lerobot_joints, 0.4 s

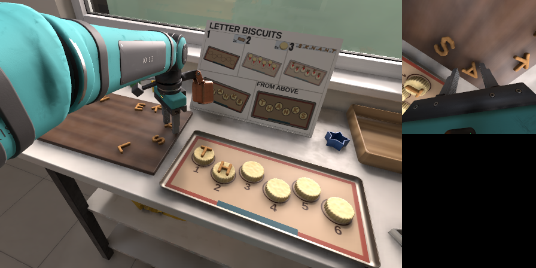R joints -7 4 103 0 73 44, 683 74 29, 0 0 -100, 61 79 0, 48. Camera 204 -164 448, 73 21 -65, 32 -95 4
{"j1.pos": -6.7, "j2.pos": 3.9, "j3.pos": 102.8, "j4.pos": 0.2, "j5.pos": 73.3, "j6.pos": 44.1, "grip.pos": 44}

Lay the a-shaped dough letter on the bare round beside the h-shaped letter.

{"j1.pos": -6.7, "j2.pos": 4.0, "j3.pos": 102.9, "j4.pos": 0.2, "j5.pos": 73.2, "j6.pos": 44.1, "grip.pos": 26}
